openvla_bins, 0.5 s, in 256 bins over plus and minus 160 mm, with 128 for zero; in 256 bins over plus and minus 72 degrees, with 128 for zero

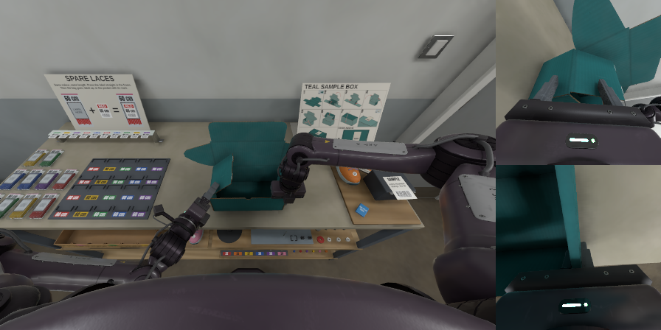R 137 145 648, 0 62 78, 100 -1 1, 9. L -132 93 576, 34 -58 74, 53 -52 -66, 78. Base. Head 0 52. Camera 1494, 0 -61 -79

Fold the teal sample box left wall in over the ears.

128 128 128 128 128 128 11 138 123 140 109 110 165 181 128 128 128 128 128
